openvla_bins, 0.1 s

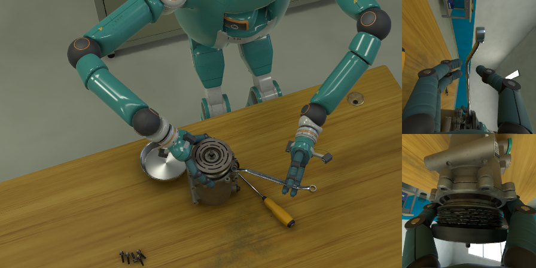R 29 84 1834, 72 49 49, 10 -78 62, 108, tips 0 -61 147, 12 65 148, -12 63 147. L 235 139 1770, -34 82 -47, -5 -51 -86, 25, tips 0 22 145, 12 -20 147, -12 -20 146. Camera 1729, -4 -55 -83

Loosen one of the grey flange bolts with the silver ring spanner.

128 128 128 128 128 128 188 128 128 128 128 128 128 128 128 128 128 129 127 128 128 128 50 128 128 128 128 128 128 128 128 128
